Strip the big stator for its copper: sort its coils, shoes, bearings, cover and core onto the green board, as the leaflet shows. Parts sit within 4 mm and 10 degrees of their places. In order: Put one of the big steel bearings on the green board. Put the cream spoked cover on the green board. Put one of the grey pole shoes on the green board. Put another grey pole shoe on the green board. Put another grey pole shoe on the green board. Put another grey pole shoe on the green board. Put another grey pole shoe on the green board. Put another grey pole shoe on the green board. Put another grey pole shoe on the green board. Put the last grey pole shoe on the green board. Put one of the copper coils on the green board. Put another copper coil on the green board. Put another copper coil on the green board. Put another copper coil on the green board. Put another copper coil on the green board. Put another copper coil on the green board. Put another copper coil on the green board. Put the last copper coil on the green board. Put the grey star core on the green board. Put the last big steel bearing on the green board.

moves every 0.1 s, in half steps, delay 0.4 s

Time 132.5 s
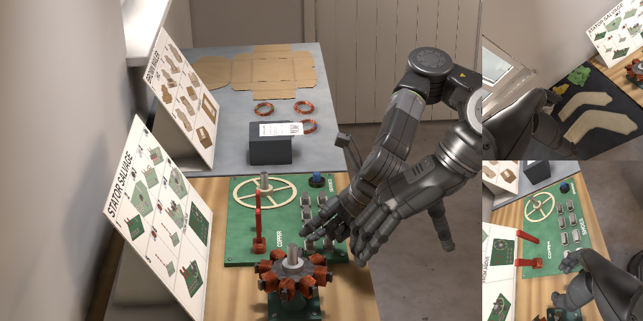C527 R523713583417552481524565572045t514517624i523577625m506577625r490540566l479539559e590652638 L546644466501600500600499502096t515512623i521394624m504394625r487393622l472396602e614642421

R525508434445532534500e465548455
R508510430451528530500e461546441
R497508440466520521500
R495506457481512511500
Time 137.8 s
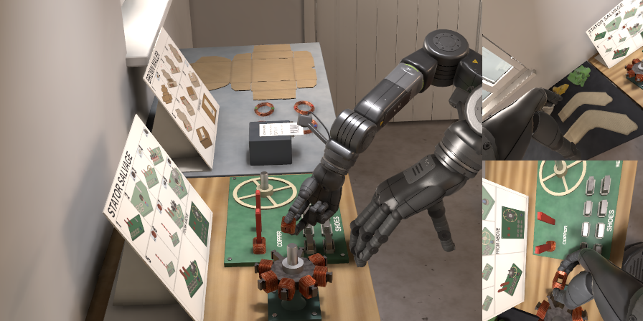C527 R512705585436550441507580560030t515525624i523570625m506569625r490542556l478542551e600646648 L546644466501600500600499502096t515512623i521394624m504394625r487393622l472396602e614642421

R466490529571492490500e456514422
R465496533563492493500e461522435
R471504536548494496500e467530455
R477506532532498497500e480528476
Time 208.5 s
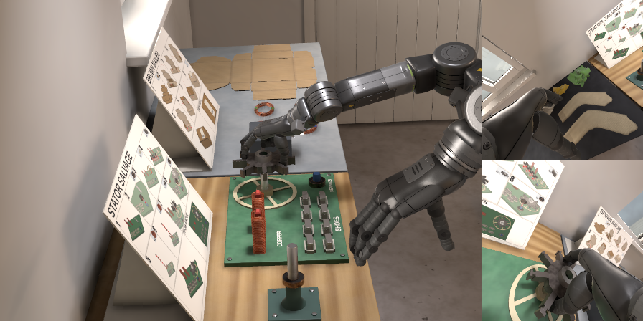C527 R501711659481598508410480539077t515502625i523593625m507594625r490543555l478542550e611657661 L546644466501600500600499502096t515512623i521394624m504394625r487393622l472396602e614642421

R504488494
hold
R504488496
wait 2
R502500496500502502500
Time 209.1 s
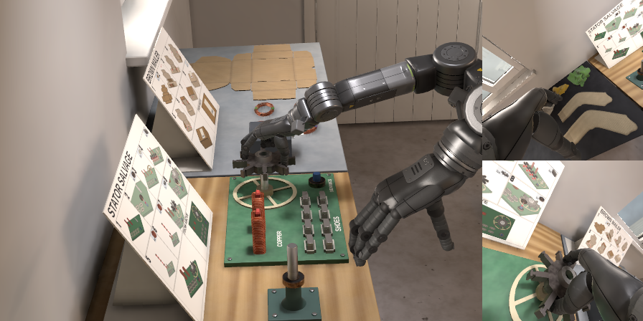C527 R502711659481598508410480539077t515502625i523593625m507594625r490543555l478542550e611657661 L546644466501600499600499502096t515512623i521394624m504394625r487393622l472396602e613642421

R500510496500506502500
R500518494
R500516496
R504514496
R504512498
R504516498
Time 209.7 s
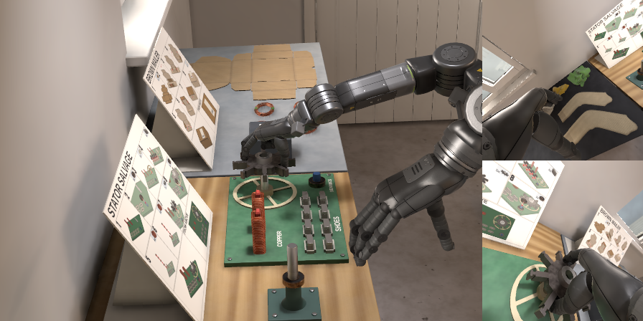C527 R502712659481598508411479541077t515502625i523593625m507594625r490543555l478542550e610658661 L546644466501600500600499502096t515512623i521394624m504394625r487393622l472396602e613642421

R504524496
R502528496
R502522496500500500500
R502512498
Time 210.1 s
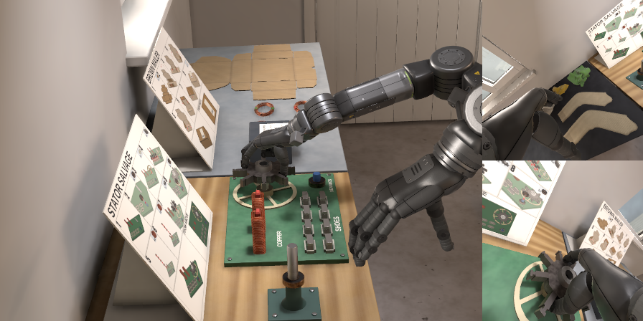C527 R501717659481598508412479542077t515502625i523593625m507594625r490543555l478542550e609660660 L545644466501600499600499502096t515512623i521394624m504394625r487393622l472396602e613642421

R504500498
R504494498
hold
hold
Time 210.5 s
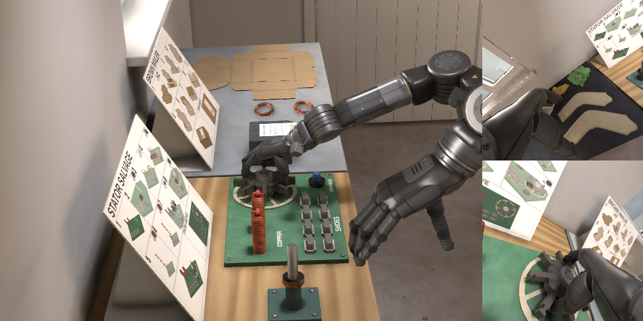C527 R501724659481598508412479542077t515502625i523593625m507594625r490543555l478542550e608662660 L545644466501600499600499502096t515512623i521394624m504394625r487393622l472396602e613642421

R502490498
hold
hold
hold
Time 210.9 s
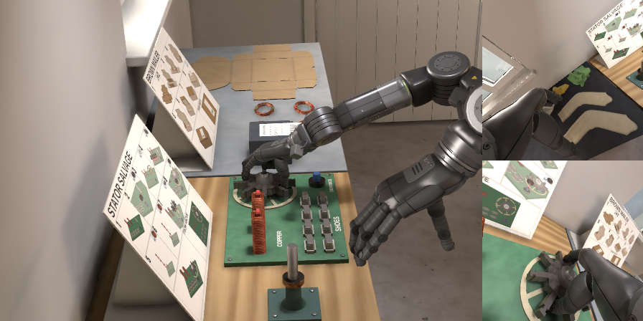C527 R501725659481598508412480542076t515502625i523594625m507594625r490543555l478542550e608662660 L546644466501600500600499502096t515512623i521394624m504394625r487393622l472396602e614642421

R502496498t501520500i501491501m498489500
Rt500503500i500498500m500498500
Rt500499500i500501500m500501500
Rt500498500i500501500m500501500
R504496498t500498500i500502500m500502500
Rt500498500i500502500m500502500
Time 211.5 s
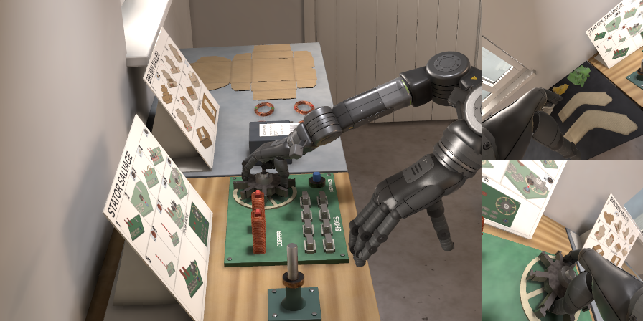C527 R501725659481598508412480542077t515502625i523594625m507594625r490543555l478542550e608663660 L546644466501600500600499502096t515512623i521394624m504394625r487393622l472396602e613642421

Rt500492500i501507500m499507500r500498502l500499502
Rt500490499i501510499m498511499r500499503l500499503
Rm498511499r500498507l501498506
Ri500501500m499504500l500499503
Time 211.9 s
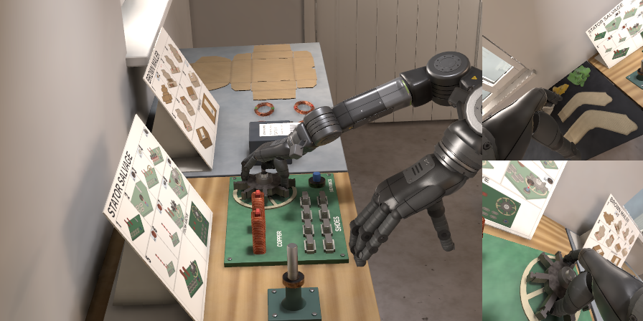C527 R501725659481598508412480542082t515499624i523596625m508596626r490543555l478542550e608663660 L546644466501600500600499502096t515512623i521394624m504394625r487393622l472396602e613642421

Rt500499500m500498500r500499503
Rr500500502l500500502
Rr500500502
hold
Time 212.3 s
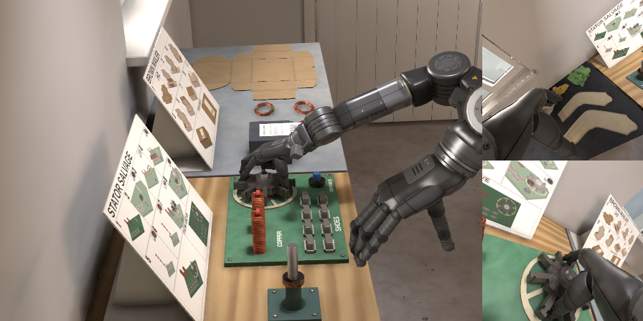C527 R501725659481598508412479542096t515490624i524606624m506607625r490541559l478541554e608663660 L546644466501600500600499502096t515512623i521394624m504394625r487393622l472396602e613642421

Rr500500502l500500502
Rr500500502
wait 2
R502494498l501499501
R502484498
R502470498
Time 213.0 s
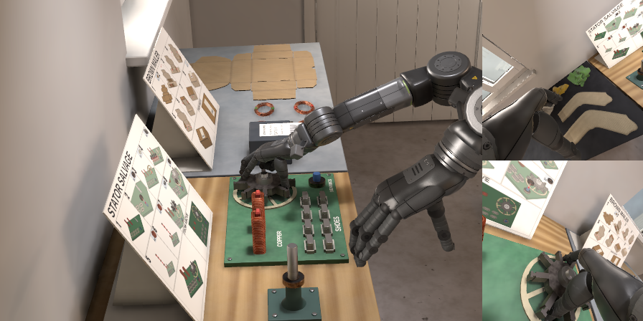C527 R501725659481598508412479542096t515489624i523604625m506605625r490540566l478540559e608663660 L546644466501600500600499502096t515512623i521394624m504394625r487393622l472396602e613642421

R502450500
R502438500
R502434500
R504446494t500504501i500496501m500495501
R508464481500502500500t500509501i500490501m500489501
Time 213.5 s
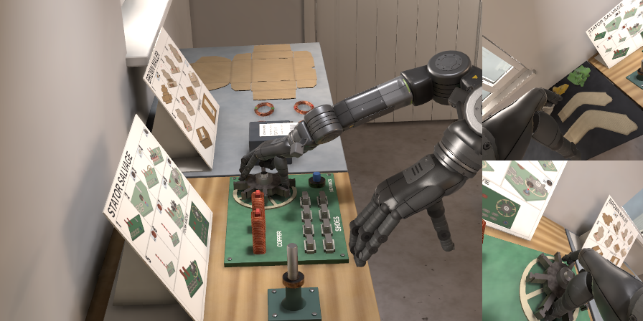C527 R501723658481598508412479542096t515489624i523604625m506605625r490540566l479539560e608662660 L546644466501600500600499502096t515512623i521394624m504394625r487393622l472396602e613642421

R511474459498504498500t500512500i500488500m500488500
R520474431498506496500t500511500i500490500m500489500
R525466408496506496500t500510500i500491500m500489500e487470487
R531462394496508496500t500512500i500489500m500488500
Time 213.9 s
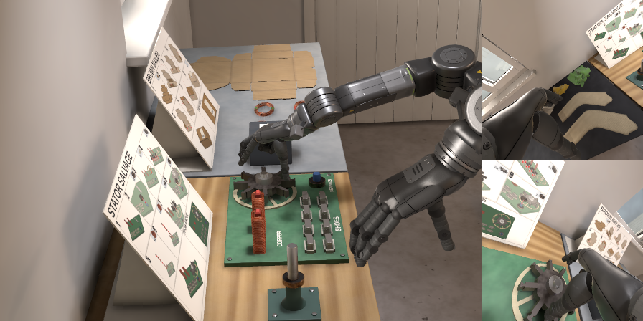C527 R502713659481598508412479542096t515489624i523604625m506605625r490540566l479539560e610659660 L546644466501600500600499502096t515512623i521394624m504394625r487393622l472396602e613642421

R531462388496508494500t500507500i500498500m500498499
R529464386496508494500t500499500m500499500
R525466384497508492500t500501500i500498500m500497500
R519470383496508494500t500507500m500495500l500500499
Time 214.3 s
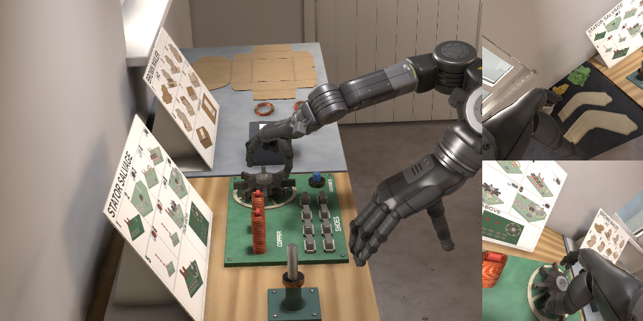C527 R505707647483598507413481545070t515504624i523589626m506589626r490540566l479539560e609655659 L546644466501600500600499502096t515512623i521394624m504394625r487393622l472396602e613642421

R514472381496508494500t500500499i500501500m500499500l500501500e451464436
R510478380496508494500t500502500i500498500m500499500l500501500e450464428
R508478380496508494500t500506499i500496499m500496499
R508480380496508494500t500501500i500501499m500499500l500499500
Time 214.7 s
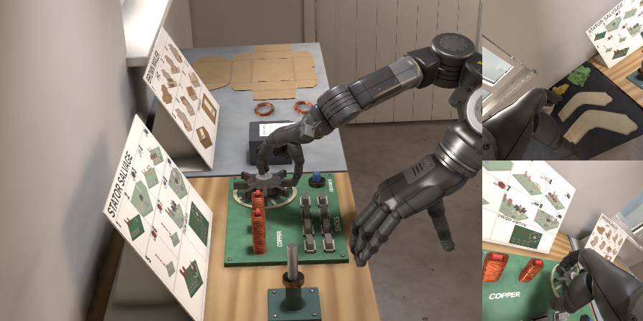C527 R510701626487599506415486550061t515509625i523586626m506584625r490540566l479539560e605649654 L546644466501600500600499502096t515512623i521394624m504394625r487393622l472396602e613642421

R508480380496510494500t500501500i501500500l500499500
R507480382496510494500t500497500i501500500
R505480382496508494500i500497500
R503484382496508494500t500499500
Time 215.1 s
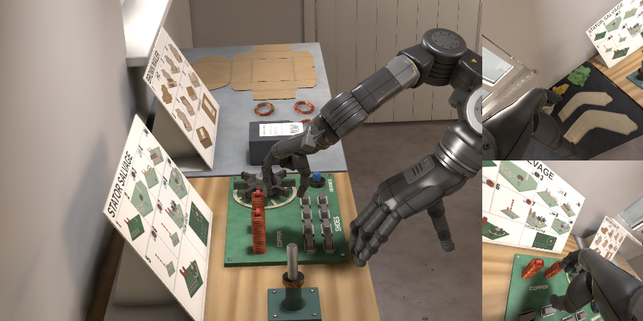C527 R512696603491599505417490555052t515514624i523582626m506580625r490540566l479540559e596643641 L546644466501600500600499502096t515512623i521394624m504394625r487393622l472396602e613642421

R501490382496508494500
R497496385496508496500
R496502401496506496500
R496502427496504498500
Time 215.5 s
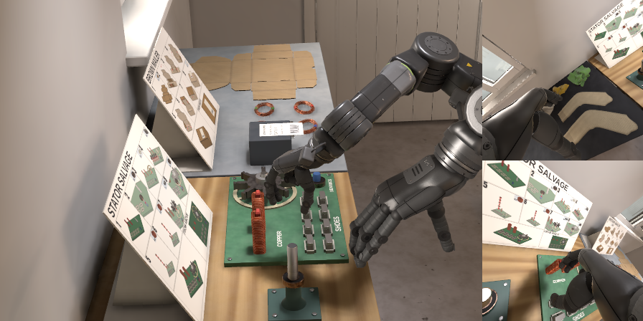C527 R513693580495600503420495560052t515514624i524581625m506580625r490540566l479539560e587639624 L546644466501600500600499502096t515512623i521394624m504394625r487393622l472396602e613642421

R498502456
R499500482498502500500
hold
hold
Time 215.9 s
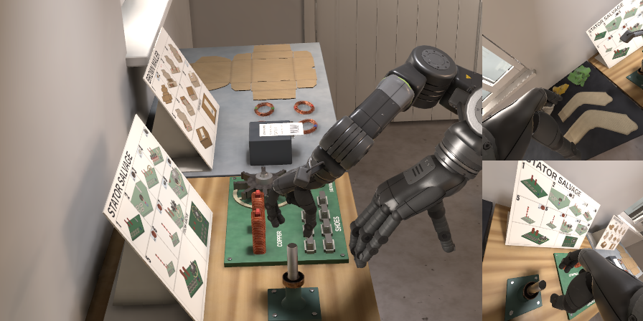C527 R513692560499600501423498564052t515513624i524580625m506580625r490540566l479539559e582640604 L546644466501600500600499502096t515512623i521394624m504394625r487393622l472396602e613642421

hold
hold
hold
hold
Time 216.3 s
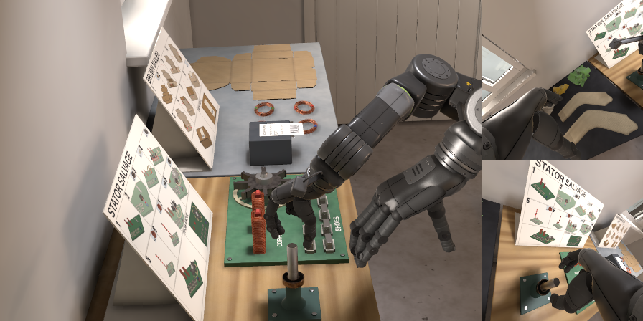C527 R512693552500600500424500566052t515513624i524580625m506580625r490540566l479539559e581641599 L546644466501600500600499502096t515512623i521394624m504394625r487393622l472396602e613642421

R500498504
R500498506
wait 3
R504506500
R504518500
